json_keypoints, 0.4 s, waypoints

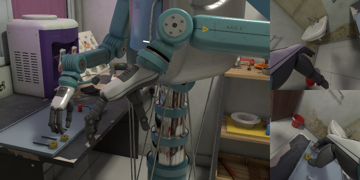R 394 -49 764, 0 0 -100, 72 69 0, 31, tips 15 24 124, 24 70 126, 6 70 126. L 350 340 921, 0 0 -100, -100 0 0, 96, tips 15 12 123, 21 -106 124, 4 -106 125. Base. Camera 533 788 1163, -41 -86 -31, -90 43 2
{"right": {"points": [393.9, -48.5, 884.1, 375.4, -66.7, 764.2, 412.3, -31.4, 764.1], "thumb": [15.0, 24.0, 124.2], "index": [23.9, 69.7, 125.6], "middle": [6.3, 70.4, 125.5]}, "left": {"points": [350.3, 340.1, 1041.3, 292.3, 340.1, 921.3, 408.3, 340.1, 921.3], "thumb": [15.2, 12.0, 123.1], "index": [21.2, -105.6, 124.2], "middle": [4.1, -106.2, 125.3]}, "base": [0.0, 0.0, 0.000]}

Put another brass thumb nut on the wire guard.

{"right": {"points": [394.1, -47.9, 851.4, 375.6, -66.0, 731.5, 412.6, -30.8, 731.3], "thumb": [14.7, 24.2, 124.2], "index": [24.0, 69.3, 125.5], "middle": [6.1, 70.0, 125.7]}, "base": [-0.1, 0.1, 0.000]}
